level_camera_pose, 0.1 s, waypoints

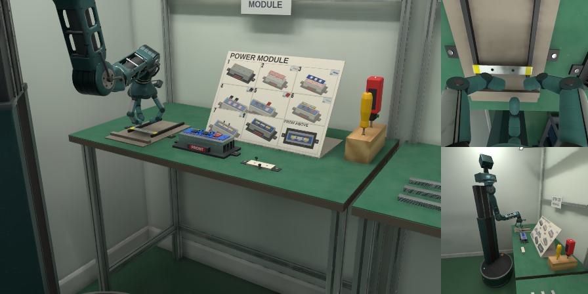R -266 453 1486, 0 100 0, 48 0 -88, 33, tips 0 -25 136, 22 12 137, -21 12 136. Base. Camera 1303, 0 34 94, 100 1 0
R434613621500600500548500412033t500500500i500500500m500500500 B500500500

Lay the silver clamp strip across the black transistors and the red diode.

R433616622501600501548501412032i500499500m501500500 B501500500
